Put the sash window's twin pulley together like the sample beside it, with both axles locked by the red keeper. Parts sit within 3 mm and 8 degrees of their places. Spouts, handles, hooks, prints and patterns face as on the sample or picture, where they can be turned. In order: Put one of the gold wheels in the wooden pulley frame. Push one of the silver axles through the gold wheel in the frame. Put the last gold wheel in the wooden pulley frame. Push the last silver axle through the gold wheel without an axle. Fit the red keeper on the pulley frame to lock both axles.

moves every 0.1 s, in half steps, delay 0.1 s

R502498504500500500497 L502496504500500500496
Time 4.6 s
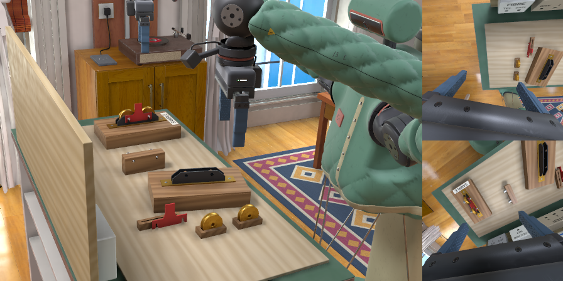C524 R454604629500600500517500402110e510567742 L509603483500600500482500598110e627587456

R502504501500504500500 L502504508
R500514496500508500488 L500516516500498500485e479520493
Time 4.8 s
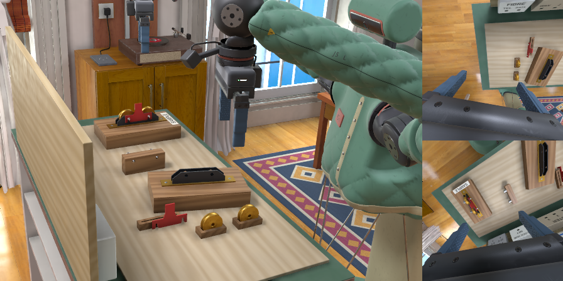C524 R454604629500600500517500401107e510567742 L509603483500600500482500598110e627587456

R496532486500518500500 L497536533500494500500e469542485
R492550477500528500490 L496560548500490500489e471542486
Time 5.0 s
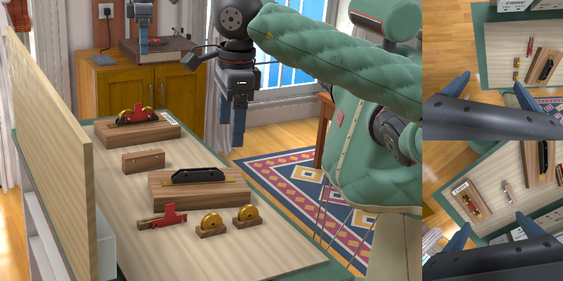C524 R454606628500600500513500401098e509567741 L509606485500600500481500598095e626589455

R491562474500534500500 L494572559500488500500
R492566473499536502491 L495578566500488500488
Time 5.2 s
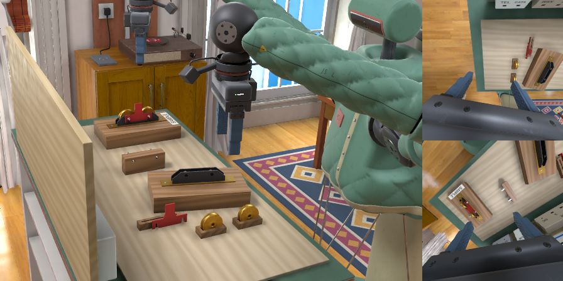C524 R452613624500600501500501400088e508568739 L508614491500600500477500597084e624594454

R494564474499536502500e479514465 L497576567500488500500
R494564474499536502491e481512461 L497576565500488500489
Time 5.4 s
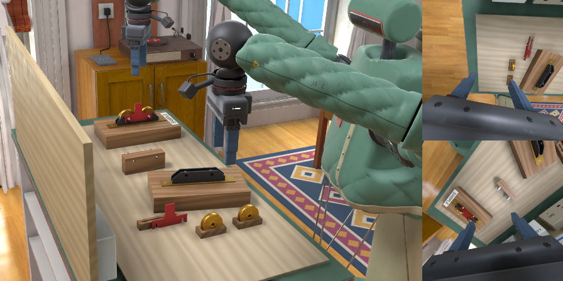C524 R451621621500600500486500401079e506570737 L507623498500600500472501596072e622596453

R492564473500536500500e477516459 L497576563502488501500
R491568472500536500490e475520458 L494578563502488501488
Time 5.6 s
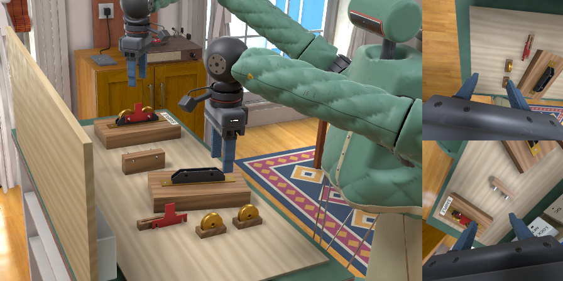C524 R450628618500600500473500404070e505570734 L507632505501600499468501595061e621597453

R489570471499538502500e476520457 L493580565500488500500
R491568472497538501491e476522457 L495580566500488500493e458494509
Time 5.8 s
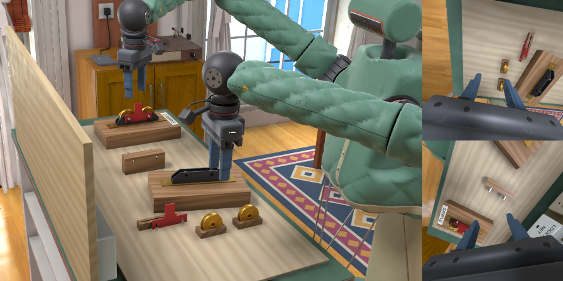C524 R449636614500600501459501409060e503571730 L506641511500600500464500593049e618597453

R493564471498536499500e477522455 L495578562502490501500e458496509
R492564473500536500493 L496580551501492503500e459504507
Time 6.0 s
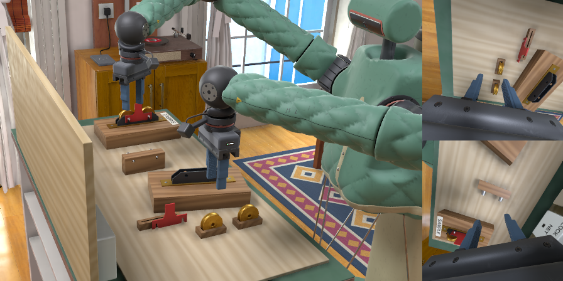C524 R448644611500600500447500415051e501573727 L505650518500600500459501591042e614597454

R494560474499534502500 L498580536499494502500e461522501
R495552476499530502500 L501572523500496500500e463546493
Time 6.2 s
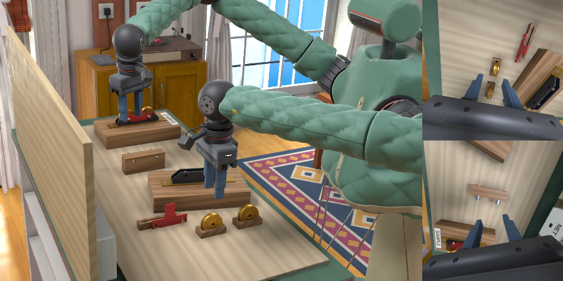C524 R447651608500600500435500424044e499574723 L504660523500600499457501590042e611597454

R495538484500522500500 L500554512e474548490
R498522492500512500500 L502532504502500501497
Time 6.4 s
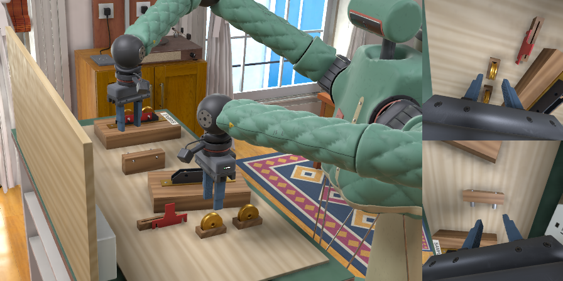C524 R446657605500600500428500431044e498575719 L504668525500600499456501590042e608602453

R501510498499506502500 L503514502500500500497
R502500501499502502497 L502502504
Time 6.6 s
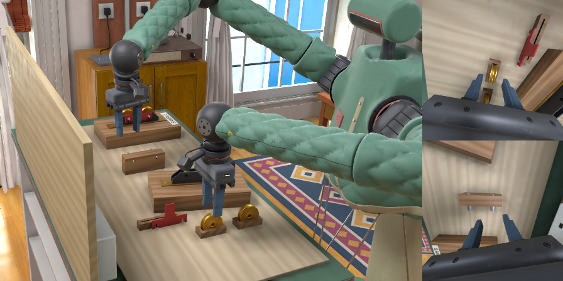C524 R446660604500600500425500434044e497576718 L504671525500600500456500590039e607605453

hold
R501498503500500500497
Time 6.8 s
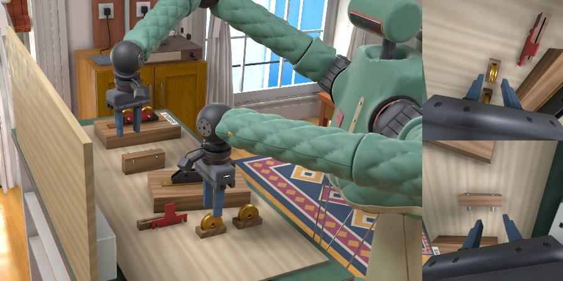C524 R446659604500600500425500434044e497576718 L504671525500600500456500590039e607605453

hold
hold
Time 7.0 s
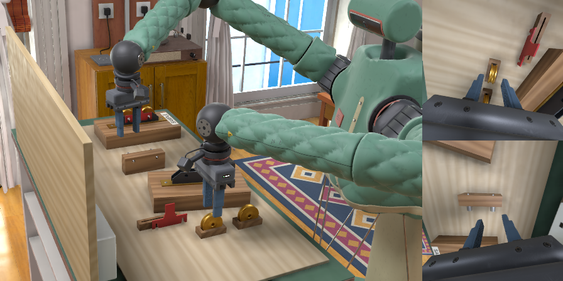C524 R446660604500600500425500434041e497576717 L504671525500600500456500590039e607605453

hold
hold
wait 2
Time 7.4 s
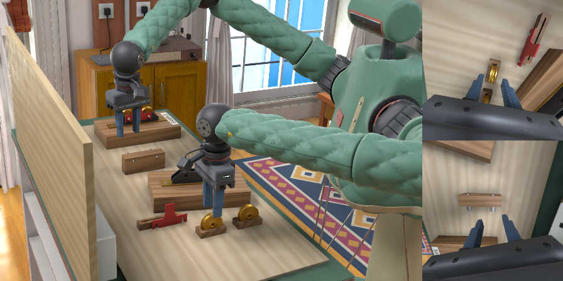C524 R446660604500600500425500434041e497576717 L504671525500600500456500590039e607605453

R502494504 L502494504
R504494505
L502494504
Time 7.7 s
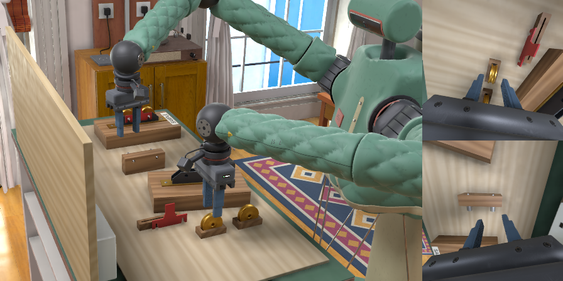C524 R446660604500600500425500434041e497576717 L504671525500600500456500590039e607605453

hold
hold
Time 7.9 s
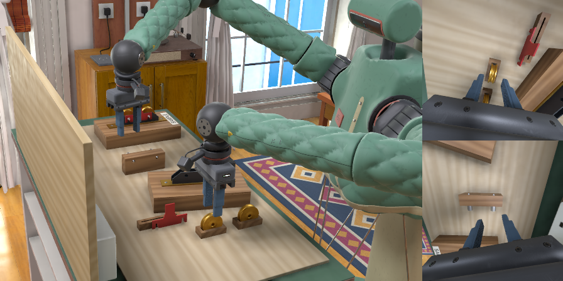C524 R446659604500600500425500434041e497576718 L504671525500600500456500590039e607605453

L502510501e490518497
L502522501e488534493
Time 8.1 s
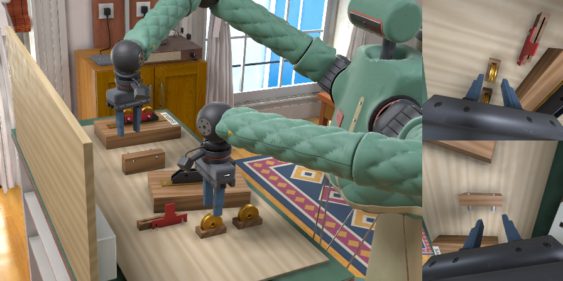C524 R446659604500600500425500434041e497576718 L504671525500600500456500590039e607605453

L502524501501500503500
L502518501
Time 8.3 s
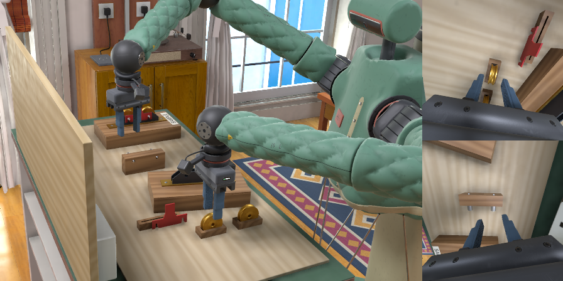C524 R446659604500600500425500434041e497576718 L504673525500600500456500590039e607609452

L502508501
hold
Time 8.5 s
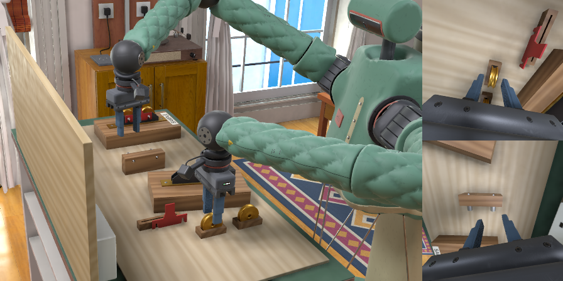C524 R446659604500600500425500434041e497576718 L504676525499600500456500590039e607610451

R501496503
L501496503500500500461
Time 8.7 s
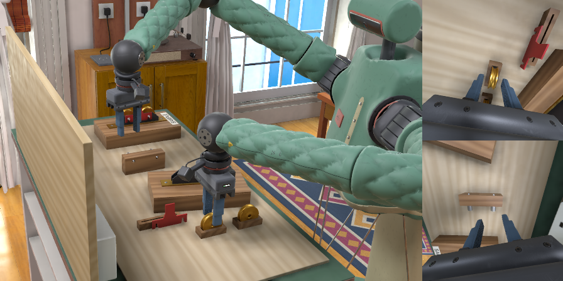C524 R446659604500600500425500434041e497576718 L504676525499600500456500590039e607611451

hold
hold
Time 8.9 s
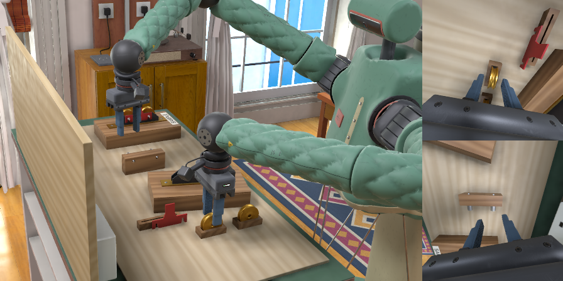C524 R446659604500600500425500434041e497576718 L504676525499600500456499590039e607611451

L503496502
hold
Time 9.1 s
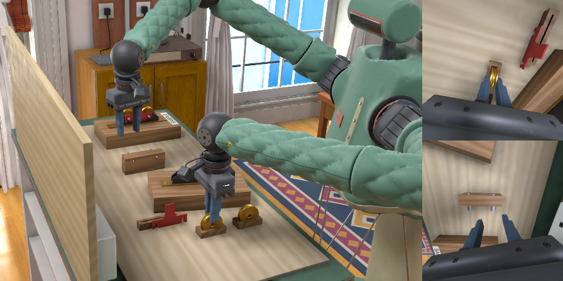C524 R446659604500600500425500434041e497576718 L504676525499600500456499590013e607611451

hold
hold
R501498503500506500500 L501480503
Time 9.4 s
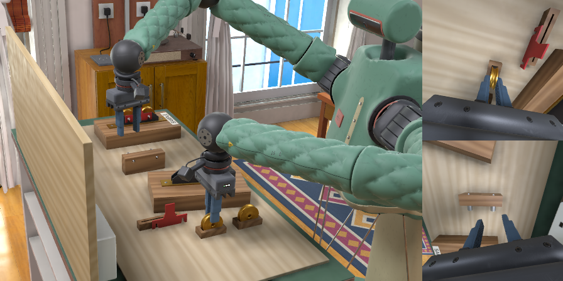C524 R446659604500600500425500434041e497576718 L504676525499600500456499590013e607611451

R501498503500512500500 L501458503
R502498501498520499500 L499430506
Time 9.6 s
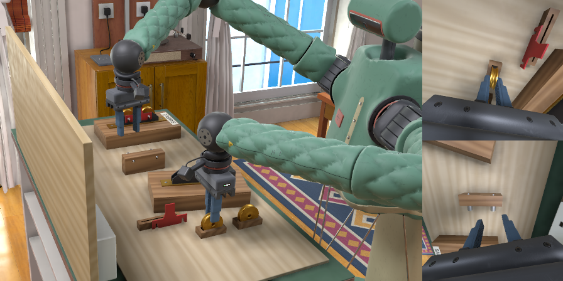C524 R446659604500600500424500435041e497576718 L504675525499600500456499590013e607610451

R502500501498526499500 L497408514500502500500e484468512
R502510501500528500500 L485412542502508501500e466454520
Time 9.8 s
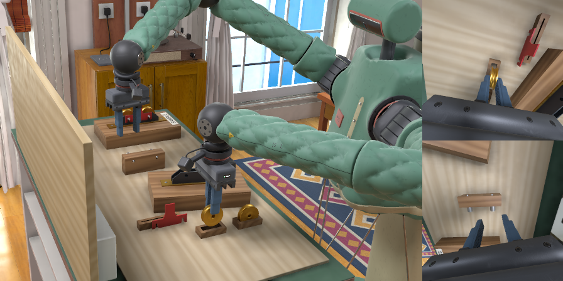C524 R446659604500600500419500441041e498576717 L504668525499600500456499590013e607609452

R502522501500524500500 L473432572505512503500e442452529
R499542502500514500500 L462456591508516502500e428458533
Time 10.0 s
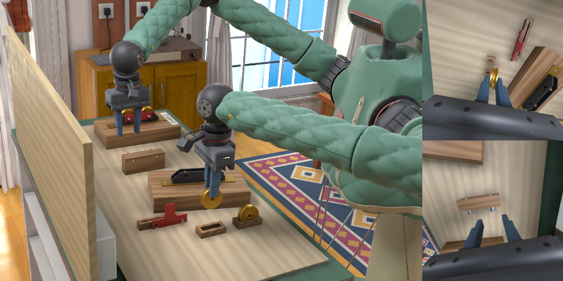C524 R446660604500600500413500450041e498575717 L503659529499600501458498591013e605604454

R499554502 L458474598510518503500e421466538
R502544501 L458482603511518504500e417474540
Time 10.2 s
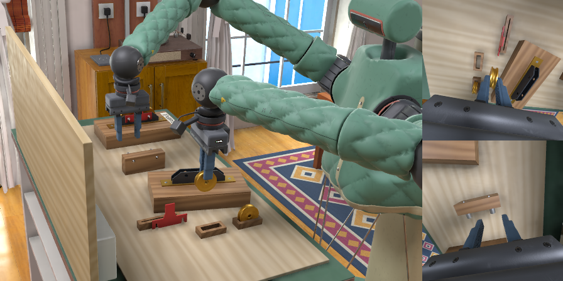C524 R445665604500600500411500455041e497576716 L499654538498600504463496593013e598599457

R503524502 L463484598511518504500e423478539
R505508503 L469492588509516505500e426488536
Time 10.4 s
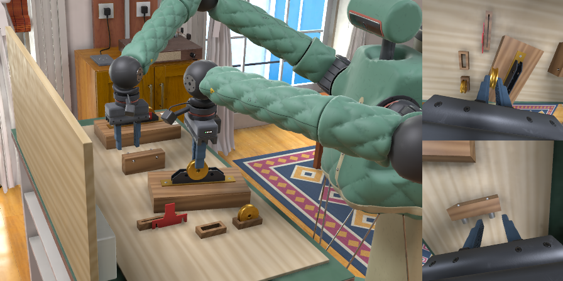C524 R445671604501600500410501455041e496579715 L493652549497600508470492595013e590595461

L476506567507512504500e440498528
L487516539
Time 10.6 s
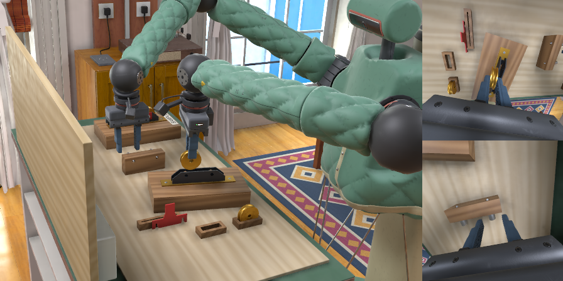C524 R445672604500600500411500455041e495579715 L490652559497599511476488596013e583593465

L497518514502502501500
L501512503
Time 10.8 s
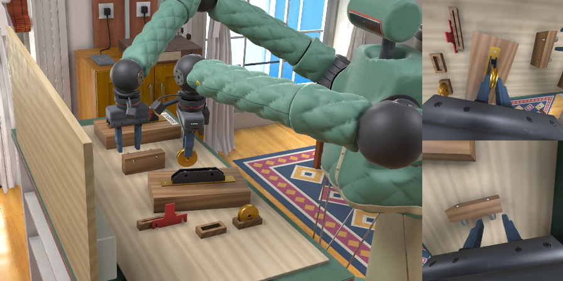C524 R446672604500600500411500455041e495579715 L488654564496599513479486597013e579593467

hold
hold
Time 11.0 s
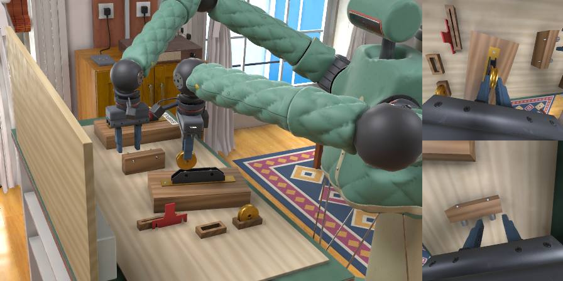C524 R446672604500600500411500455041e495579715 L487656564496599514479486597013e579594467

hold
R500512504 L502500501
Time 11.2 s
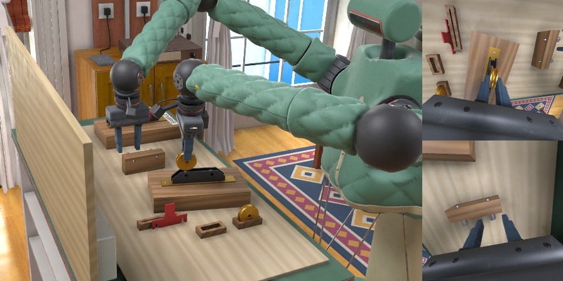C524 R446672604500600500411500455041e496579715 L487656564496599514479486597013e578594467

R501524503499502502500 L502504501498500499500
R501526503 L502504501
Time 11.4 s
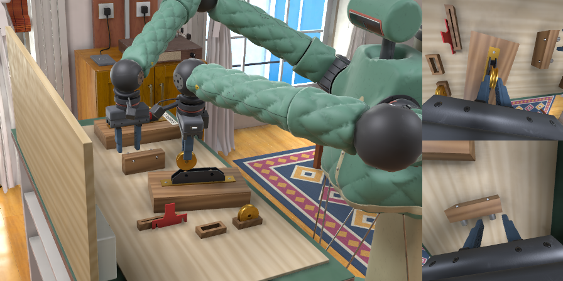C524 R445673604500600500411500455041e495579715 L488656564496599514479486597013e578594467

R501518503500500500460 L502500501494500499500
R501510503 L502504504483500497500
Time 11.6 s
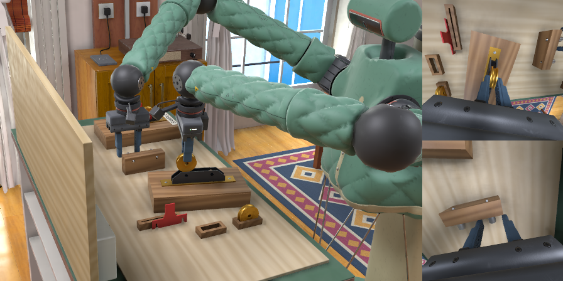C524 R445677604500600500410500456041e494581715 L487657564497599513479487597013e578594467

L501510510475500495500
L500524509481500496500e460486530
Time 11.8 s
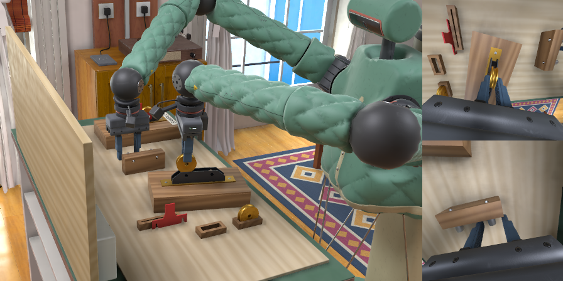C524 R445678604500600500410500456028e494582715 L487658564498600507479492598013e576592469

L500532504e476504514
L502526501
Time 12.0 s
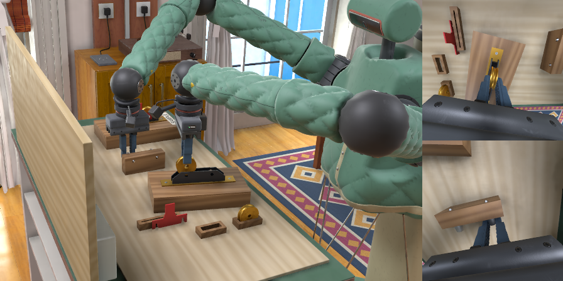C524 R445678604500600500410500456014e494582715 L487660565499600499479501598014e572589472

L502516501
L503506502
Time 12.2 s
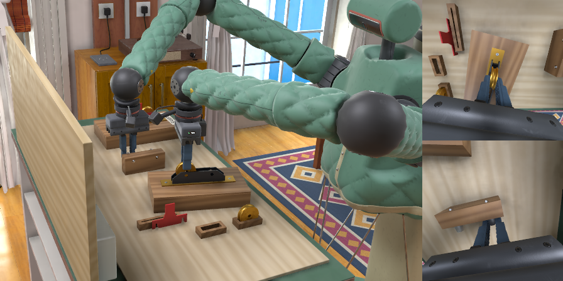C524 R445678604500600500410500456014e494582715 L487664565499600499479501598013e572591472

hold
hold
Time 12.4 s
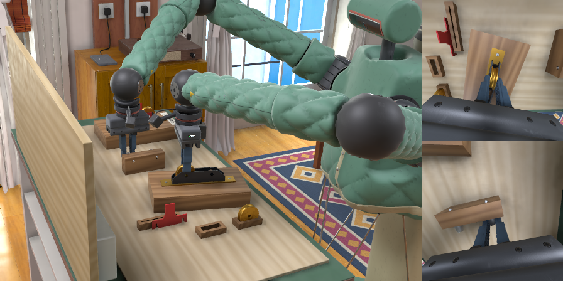C524 R445678604500600500410500456014e494582715 L487665565499600499479500598013e571591472

R499498511 L501498503500500500527
R493498521e494512506
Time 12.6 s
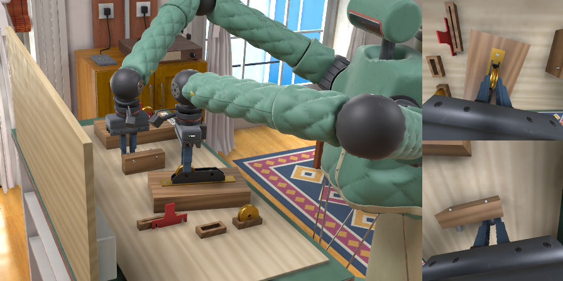C524 R445678604500600500410500456014e494582715 L487665565499600499479500598013e571591472

R485496535e497510514
R483496543 L502494504
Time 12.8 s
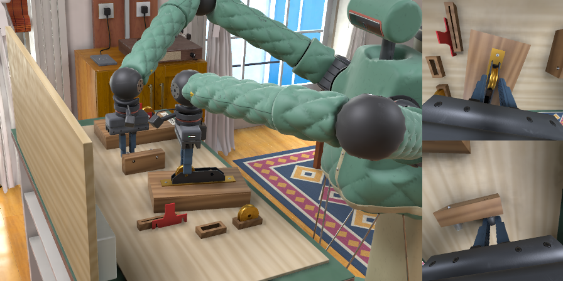C524 R444678606500600500410500456014e494582716 L487666565499600499479500598037e571591472

R486498536 L503480502
R490494526 L506464497
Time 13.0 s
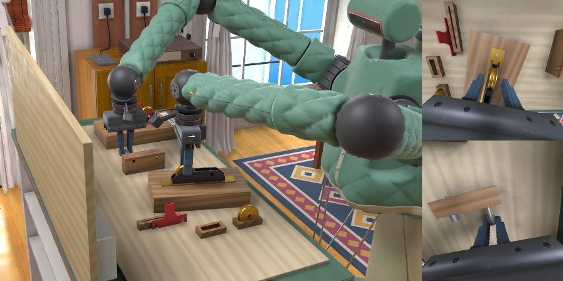C524 R442678611500600500410500456014e495582719 L487665565499600499479500598040e571591472

R494482515 L530458480500494500500
R502468505 L559464460501490498500e554504469
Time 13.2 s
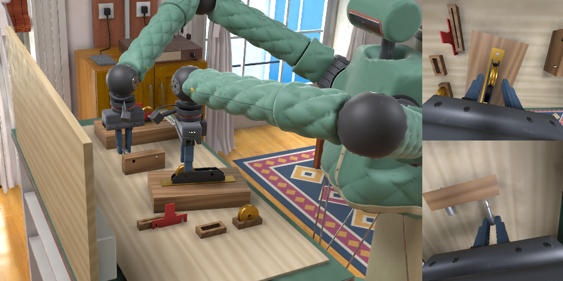C524 R441678613500600500410500456014e495582722 L488662564499600499479500598040e573590472

R517454494500504500500 L580478444500486500500e576516456
R535448483500506500500 L587492439500484500500e583530451
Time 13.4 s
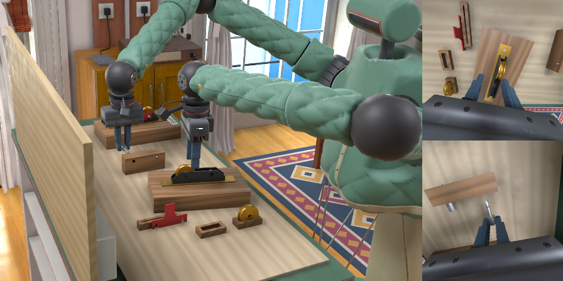C524 R440675614500600500410500456014e496581722 L494658560499600500475500597040e580590468

R557466468500510500500 L591500437500484500500e588540451
R576488456500512500500 L588502437499484497500e588546454
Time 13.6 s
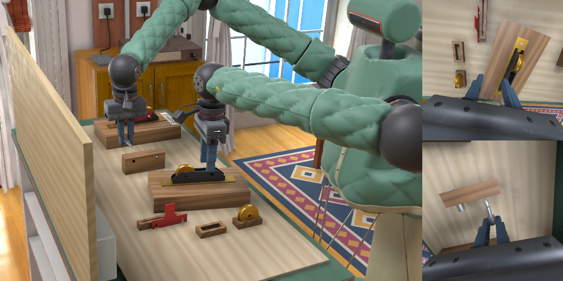C524 R444670612500600500409500458014e497578722 L503657553499600500469500595040e591593462

R581500450502514501500 L586508438499484497500e588554458
R581500450502514501500 L581518442498484499500e586560461
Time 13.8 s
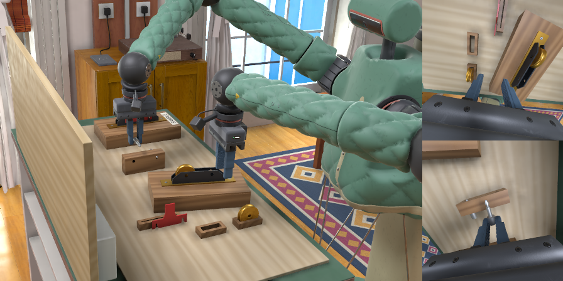C524 R452669607500600500407500462014e499574719 L513658546499600500464500593040e602598456

R584498449500514500500 L559536460498490499500e557554473
R583500451501514498500 L534554480501494498500e528542484
